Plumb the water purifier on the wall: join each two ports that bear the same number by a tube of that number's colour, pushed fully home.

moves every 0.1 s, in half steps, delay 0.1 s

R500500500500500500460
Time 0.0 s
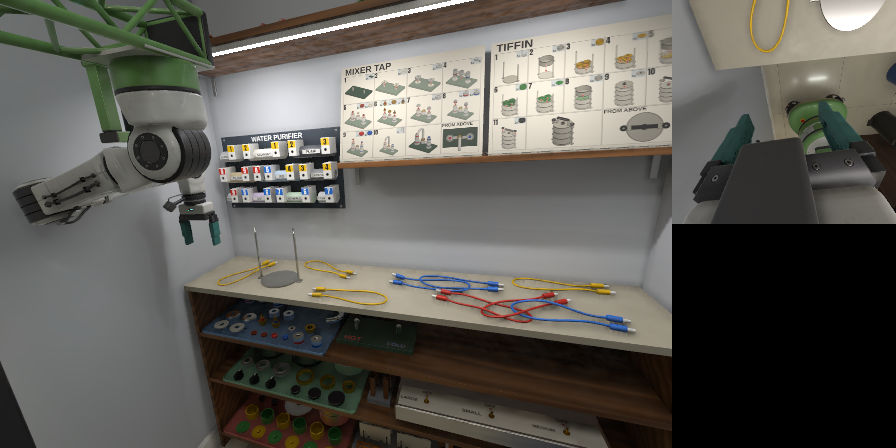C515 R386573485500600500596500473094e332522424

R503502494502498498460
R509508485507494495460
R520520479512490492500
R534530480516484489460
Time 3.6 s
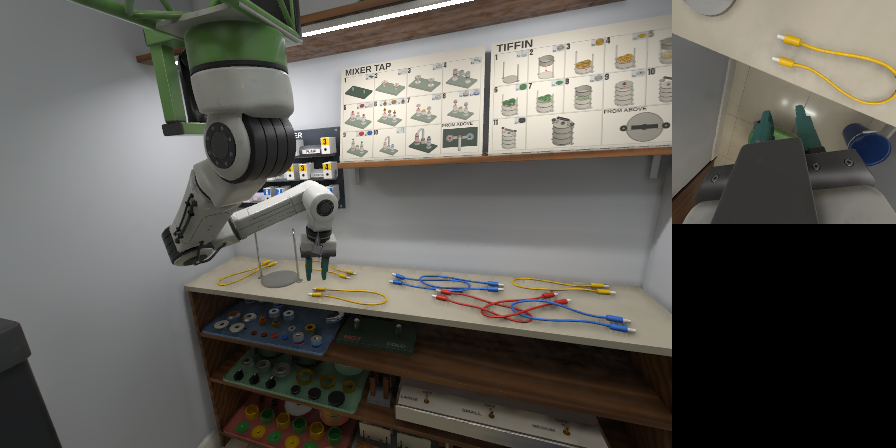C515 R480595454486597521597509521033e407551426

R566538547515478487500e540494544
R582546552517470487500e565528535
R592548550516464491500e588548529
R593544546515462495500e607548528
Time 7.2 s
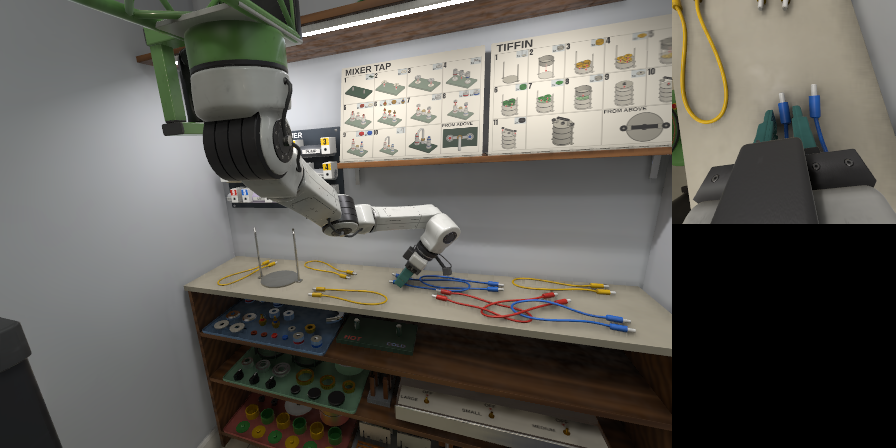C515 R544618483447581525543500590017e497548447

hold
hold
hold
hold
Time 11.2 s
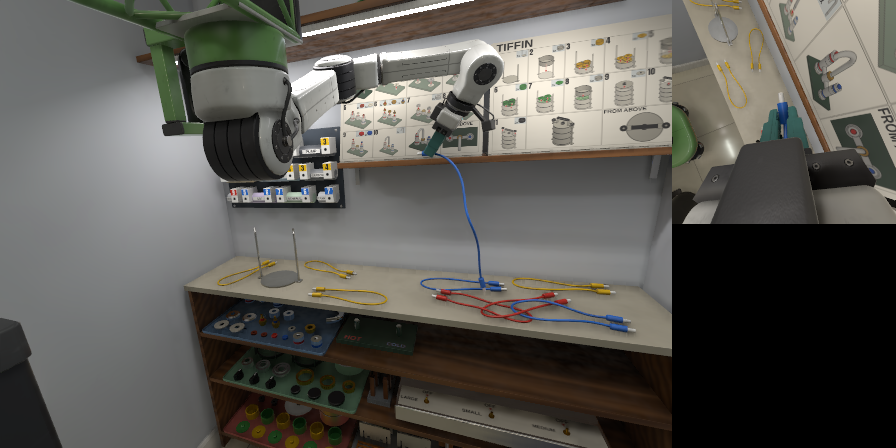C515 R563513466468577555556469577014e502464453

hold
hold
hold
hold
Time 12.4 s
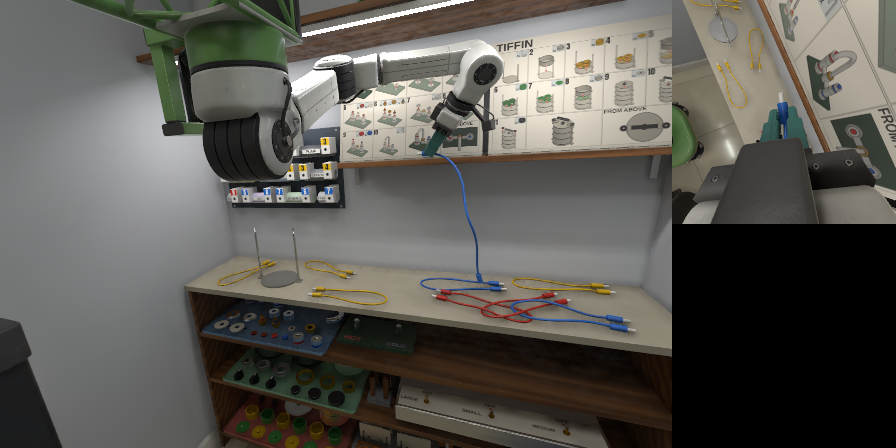C515 R563513466468577555556469577014e502464453

hold
hold
hold
hold
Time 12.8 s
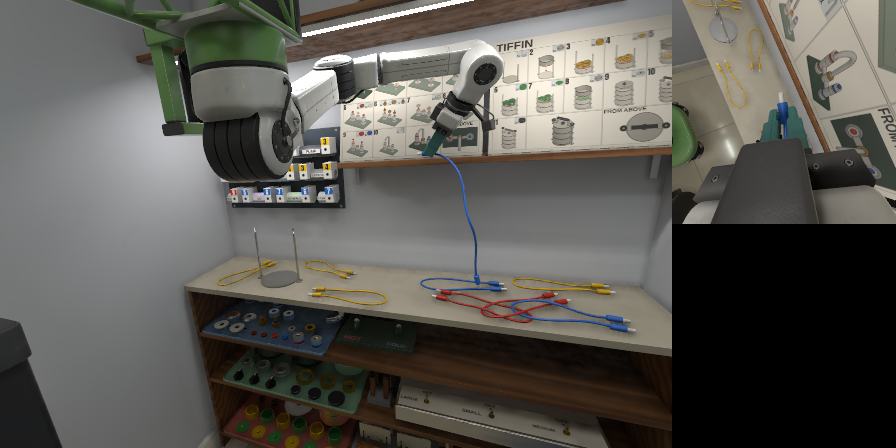C515 R563513466468577555556469577014e502464453

hold
hold
hold
hold
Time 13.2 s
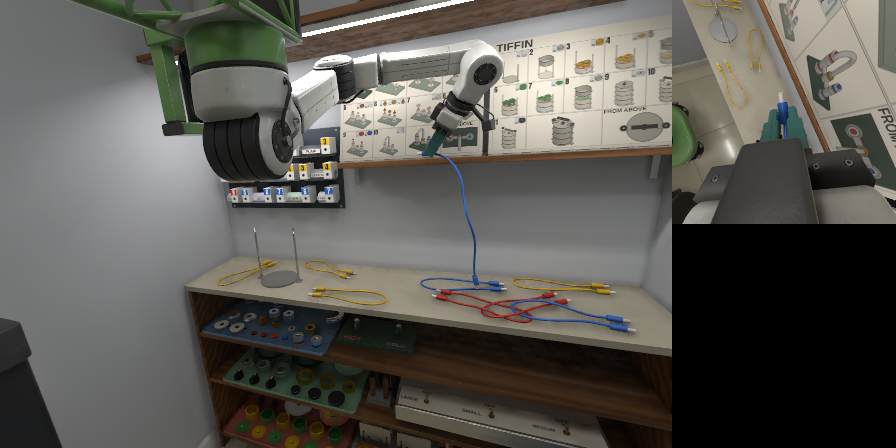C515 R563513466468577555556469577014e502464453

hold
hold
hold
hold
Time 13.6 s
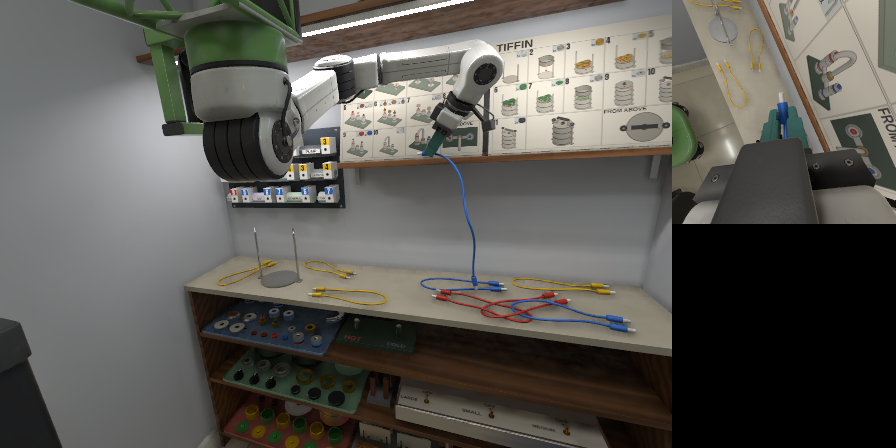C515 R563513466468577555556469577014e502464453

hold
hold
hold
hold
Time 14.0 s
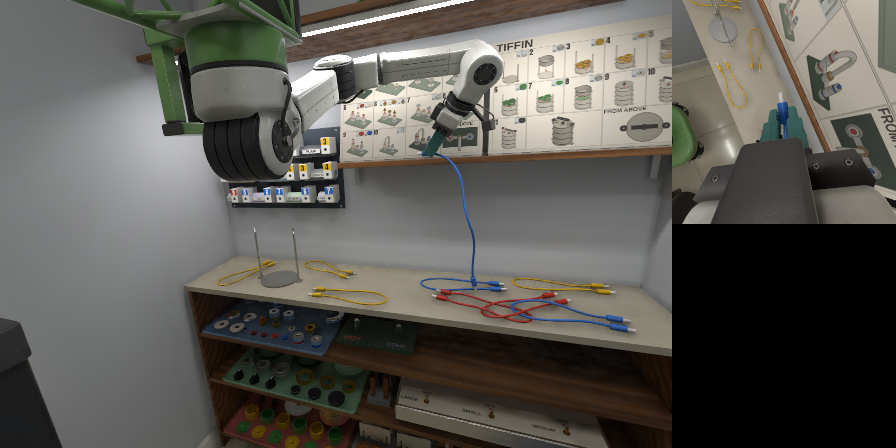C515 R563513466468577555556469577014e502464453

hold
hold
hold
hold
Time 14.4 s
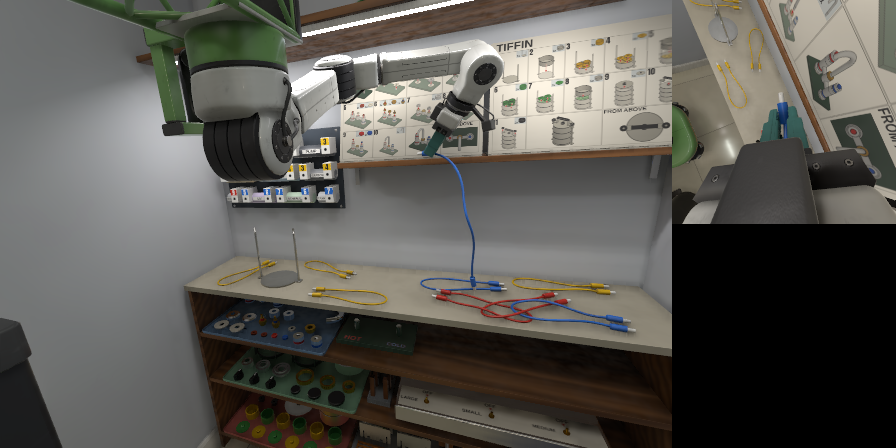C515 R563513466468577555556469577014e502464453

hold
R504506470486504499500e500502500
R509516441470508496500e498498500
R514520417459516492500e490508508
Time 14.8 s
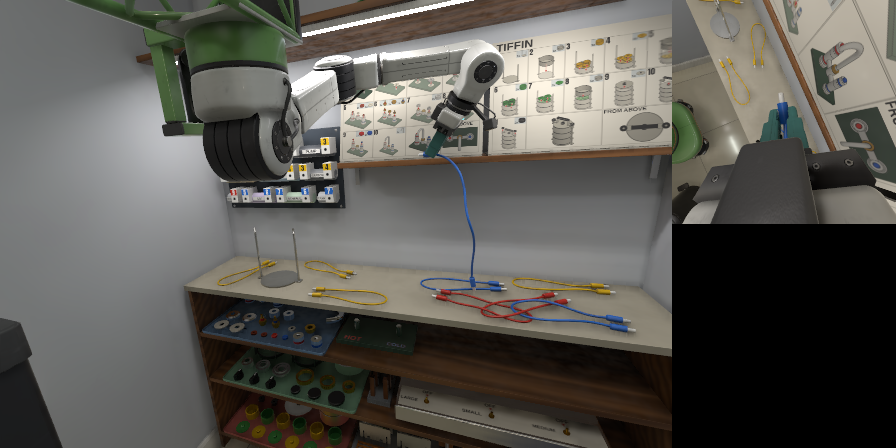C515 R564514461470581550558474577014e502464453

R514520407450522486500e484526519
R510518406448528482500
R504512415451532479500e460532529
R494506426454534475500e443524530
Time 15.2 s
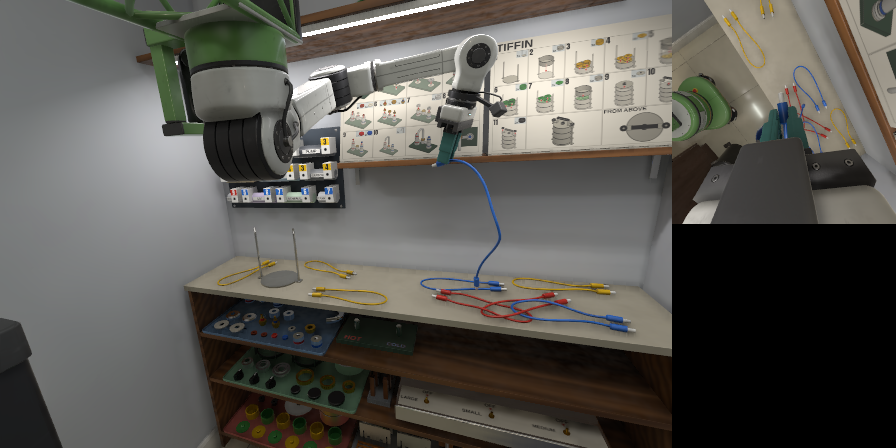C515 R567518443486596524569492572014e499468456

R484502436457536471500e433536534
R475498450461538468500
R467492461468538465500
R453486477473540462500
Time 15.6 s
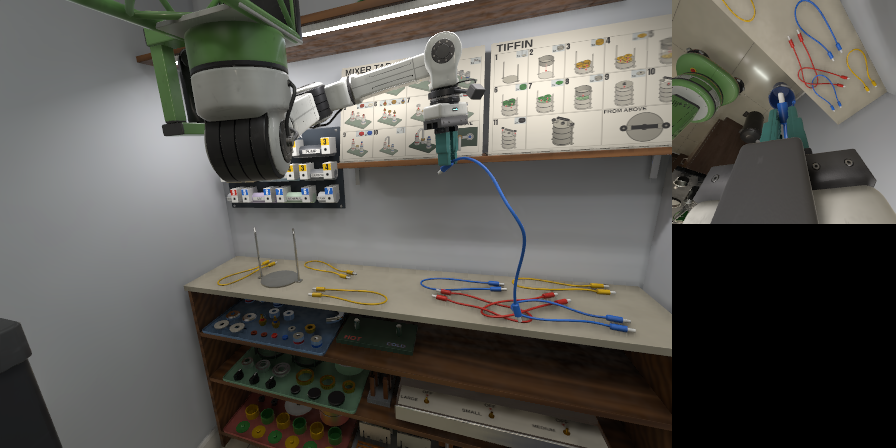C515 R563518430510599496585494553014e485476463

R443482491477540459500
R431478509486540457500
R422476526492540458500
R413472543498540459500
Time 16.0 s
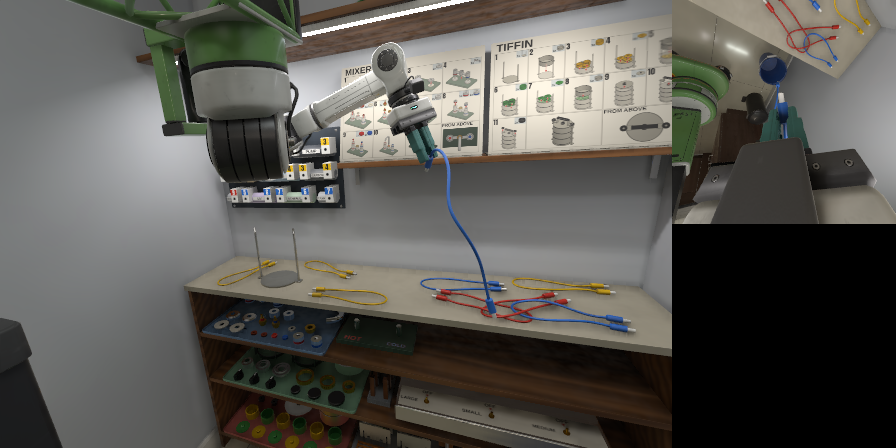C515 R550514430535591477592471528014e462494468

R406472556506536458500e385586474
R407472564513530462500e390572467
R407474570517526466500e409560463
R410476577520524471500e425550464
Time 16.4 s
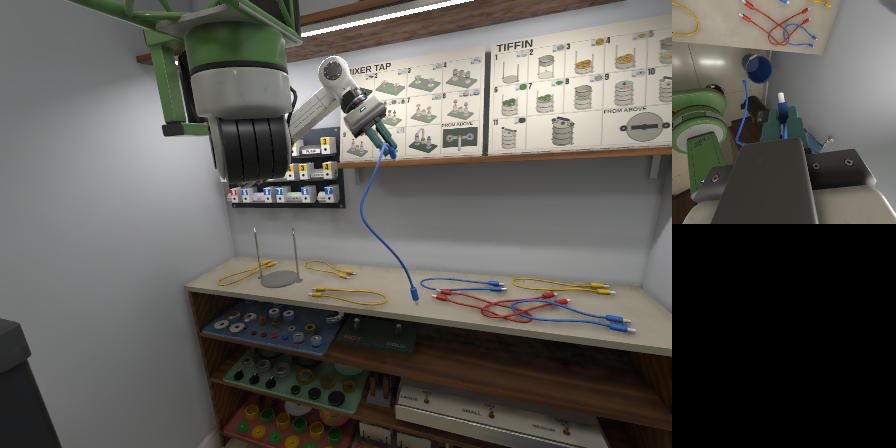C515 R530508441554579471583444503014e437513462

R411478581525520474500e438540464
R415480586529516477500e447528468
R416482590533514478500e451522468
R417486592536512480500e447508468
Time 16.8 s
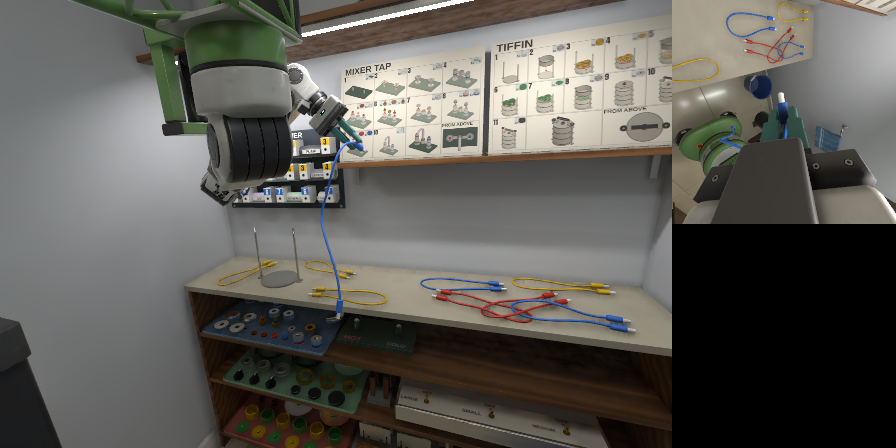C515 R511504459565572477570431480014e423522454

R421486595540510483500e441492467
R423490597543508486500e449492468
R424496602549504489500
R425504604554502492500
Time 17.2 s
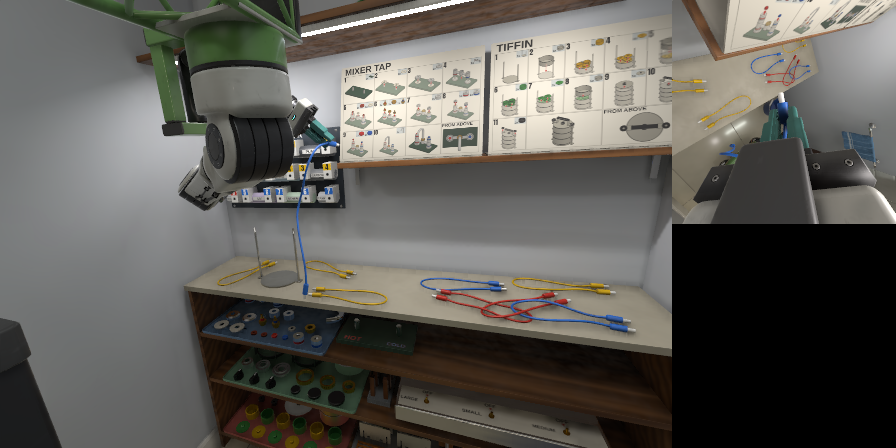C515 R491501482573568496558435451014e410524445

R429512605558498497500
R436530600558494507500e473522470
R444550589556488517500e474528467
R454580573544478527500e478536463
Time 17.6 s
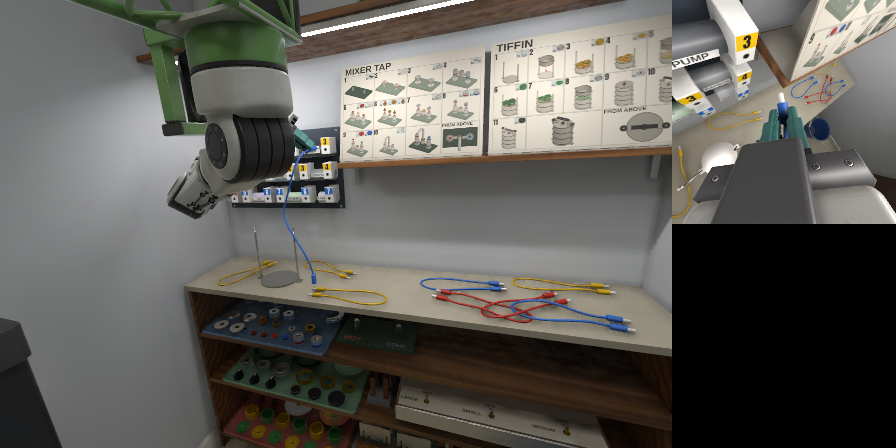C515 R478506500571567522560458432014e406527441

R463604558528466534500e481538462
R466618542513458537500
R465620532503454537500
R466612528498458530500
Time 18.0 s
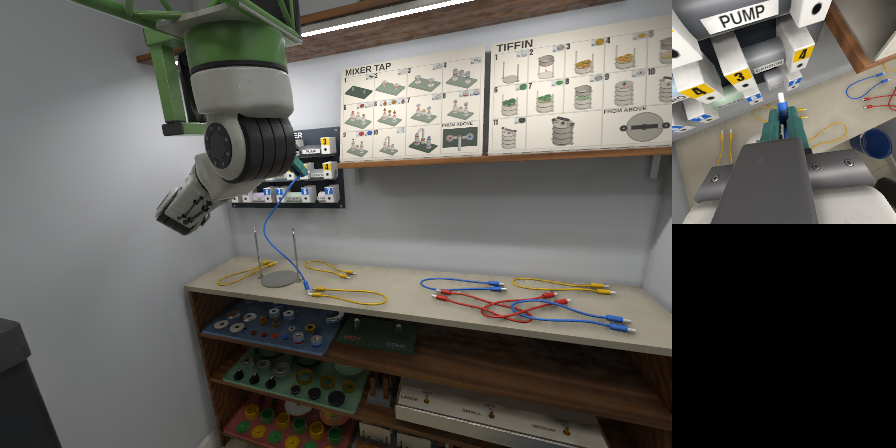C515 R468532512540576551585490449014e402536432

R469598527498464524500e502520490
R477574522497476514500e501514492
R487548516499488508500
R492524509
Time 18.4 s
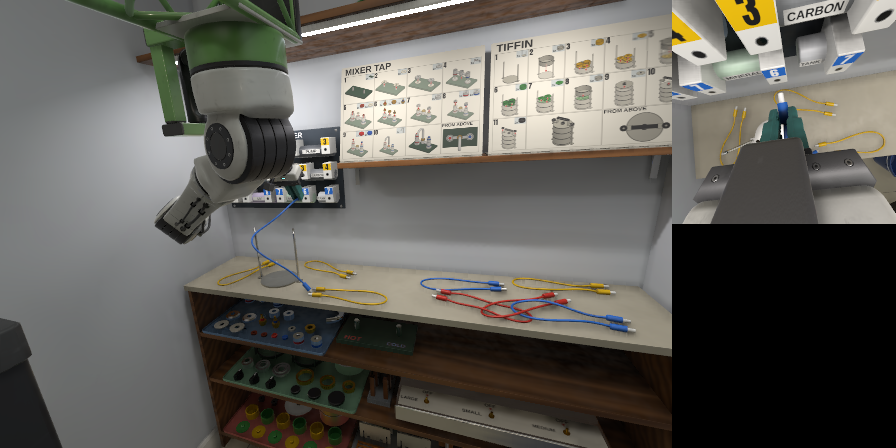C515 R463547517521581555594499465014e403540431

hold
hold
hold
hold
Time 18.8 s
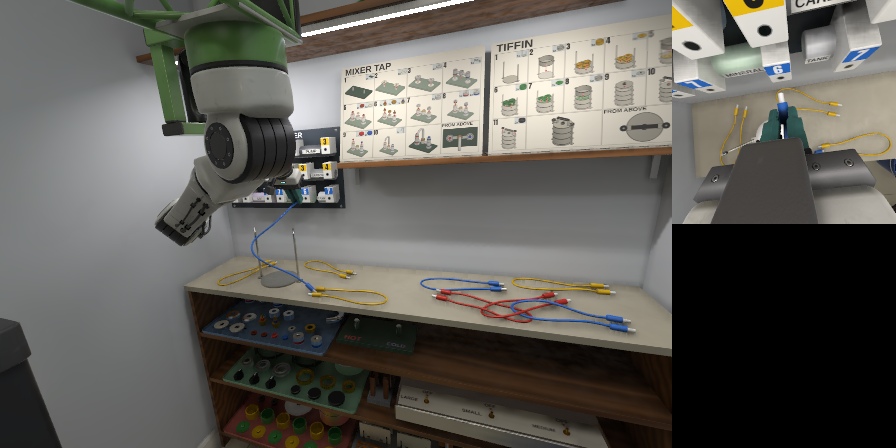C515 R463549518520581555594500466014e403541430

hold
hold
hold
hold
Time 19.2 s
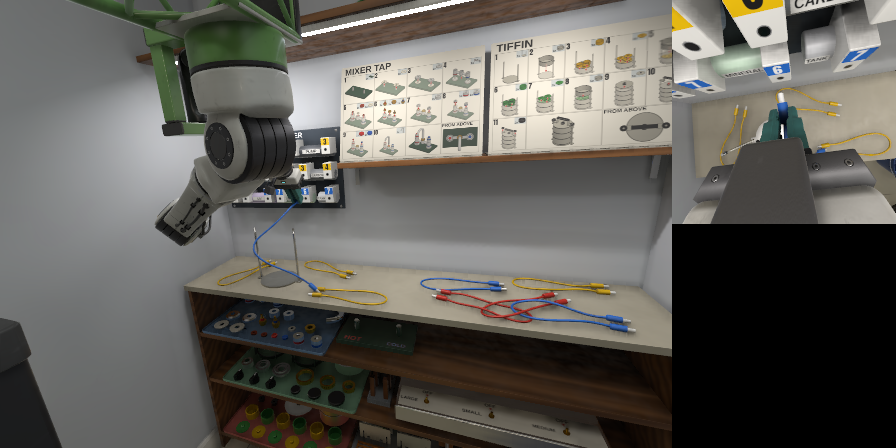C515 R463549517520581555594500466014e403541430

hold
hold
hold
hold
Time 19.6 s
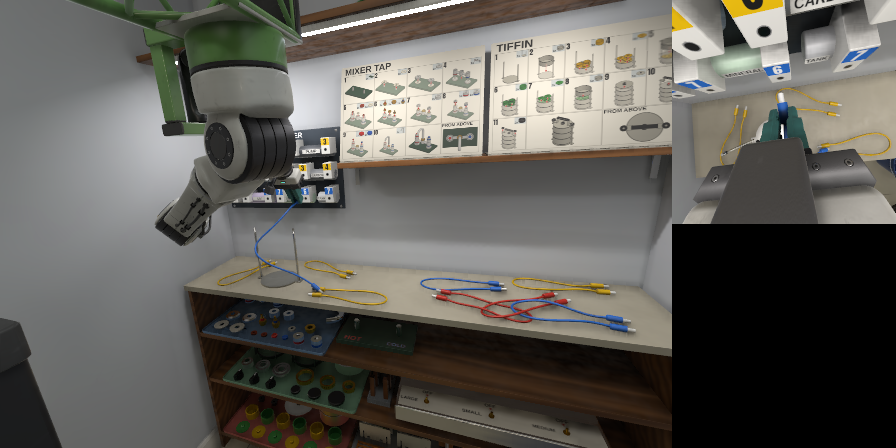C515 R463549517520581555594500466014e403541430

hold
hold
hold
hold
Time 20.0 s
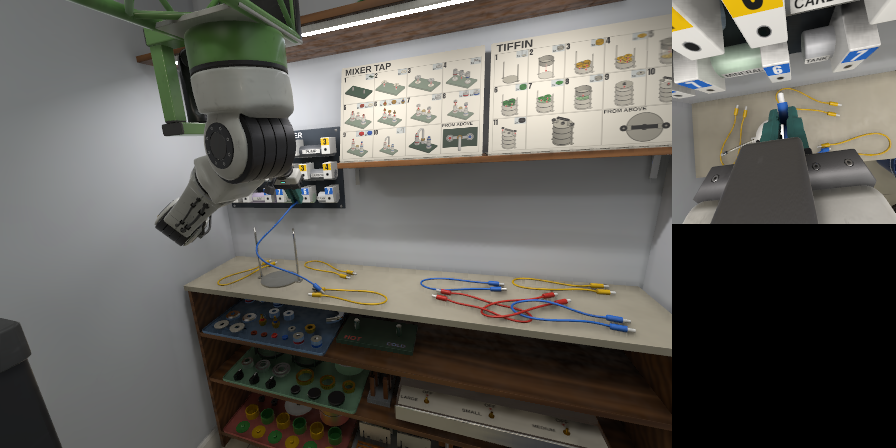C515 R463549517520581555594500466014e403541430

R506500509
R513500519
R512498521
R509498518
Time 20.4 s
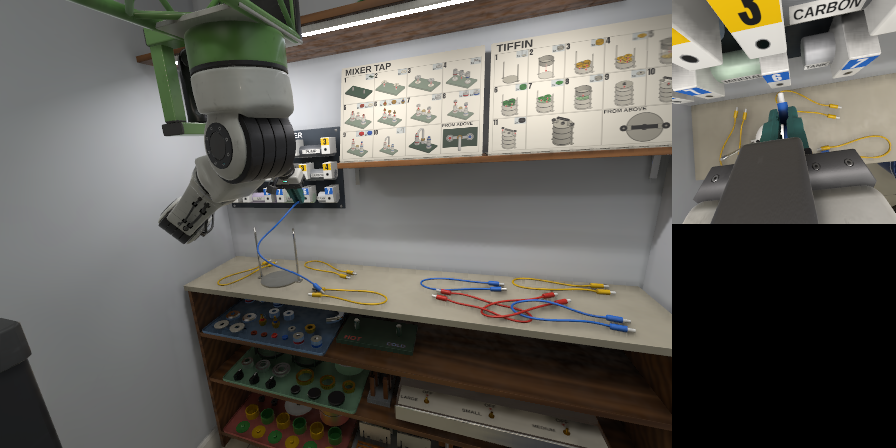C515 R464549520520581555594500466014e404540432

R506500511
R502500509
R504498509
R506498513
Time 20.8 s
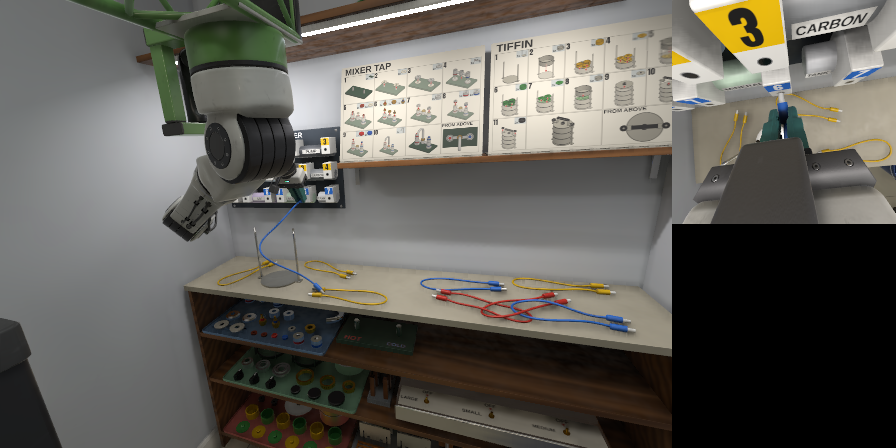C515 R465549523520581555594500466014e406539434

R507498518
R508498520
R512498523
R514498525502500500500
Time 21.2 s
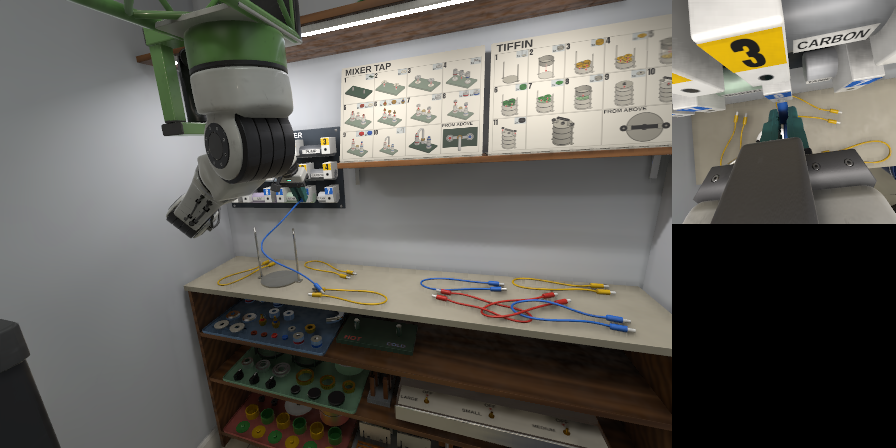C515 R466549525519582553594500466014e407537437

R517498530502500498500
R517500530
R516500525
hold
